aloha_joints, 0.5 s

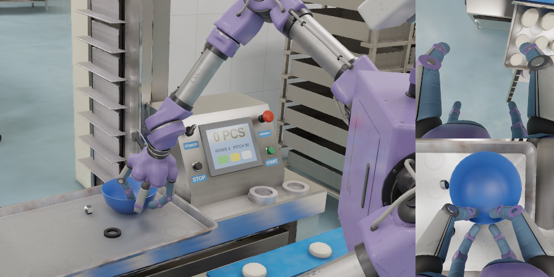R joints -45 144 106 -103 35 50, 578 -509 57, 26 -29 -92, -96 1 -28, 38, tips 0 -30 178, 27 0 177, 0 27 177, -29 -1 177. L joints 49 0 55 48 -131 138, 736 258 12, 0 0 -100, 0 -100 0, 195, tips 0 110 179, 110 0 179, 0 -110 179, -110 0 179. Camera 302 935 766, 7 -94 -33, -99 -9 5
[0.850, 0.000, 0.964, 0.830, -2.284, 2.401, 1.00, 0.000, 0.110, 0.179, 0.110, 0.000, 0.179, 0.000, -0.110, 0.179, -0.110, 0.000, 0.179, -0.790, 2.511, 1.852, -1.804, 0.617, 0.874, 0.20, 0.000, -0.030, 0.178, 0.027, 0.000, 0.177, 0.000, 0.027, 0.177, -0.029, -0.001, 0.177]

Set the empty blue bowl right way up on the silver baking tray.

[0.850, 0.000, 0.963, 0.830, -2.284, 2.401, 1.00, 0.000, 0.110, 0.179, 0.110, 0.000, 0.179, 0.000, -0.110, 0.179, -0.110, 0.000, 0.179, -0.554, 2.464, 1.998, -1.779, 0.793, 0.743, 0.26, 0.000, -0.034, 0.179, 0.035, 0.000, 0.179, 0.000, 0.034, 0.179, -0.035, 0.000, 0.179]
